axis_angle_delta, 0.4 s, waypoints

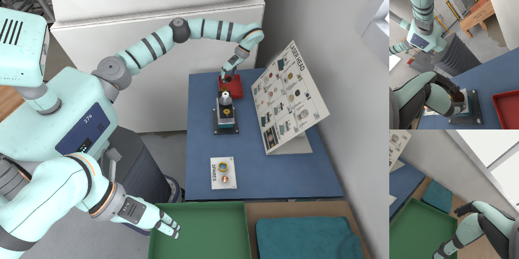R 480 -138 351, 0 0 -100, 100 0 0, 81, tips 13 -10 103, 18 89 104, 3 90 105. L 425 522 175, 1 -1 -100, 59 81 -1, 21, tips 13 -23 104, 18 -57 105, 4 -56 105. Base. Camera 636 -160 801, -32 48 -82, 91 41 -11

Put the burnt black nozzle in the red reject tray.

right position: 0.0 0.0 0.0
left position: -1.0 5.0 -8.0; rotation: 0.01 0.01 -1.00 43.4; gripper: 0.7; thumb: 0.2 -1.5 -0.4; index: -0.1 1.2 -0.3; middle: 0.0 0.4 -0.2
base: 0.0 0.0 0.0
